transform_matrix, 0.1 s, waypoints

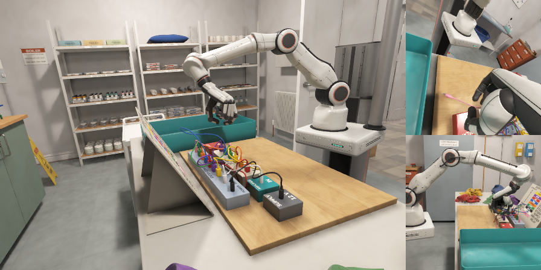R 584 -225 140, 12 -3 -99, -60 79 -10, 5, tips 25 47 155, 25 87 157, 9 61 105, -14 57 94, -31 55 85. Base. Camera 1194 536 388, -53 -80 -29, -82 57 -6
matrix: -0.790 -0.602 0.116 0.584 -0.609 0.792 -0.031 -0.225 -0.073 -0.095 -0.993 0.140; gripper: 0.005; thumb: 0.025 0.047 0.155; index: 0.025 0.087 0.157; middle: 0.009 0.061 0.105; ring: -0.014 0.057 0.094; little: -0.031 0.055 0.085
base: 0.000 0.000 0.000

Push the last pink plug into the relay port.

matrix: -0.650 -0.698 -0.300 0.550 -0.637 0.716 -0.287 -0.238 0.415 0.005 -0.910 0.086; thumb: 0.025 0.048 0.155; index: 0.025 0.086 0.157; middle: 0.009 0.061 0.104; little: -0.030 0.056 0.083
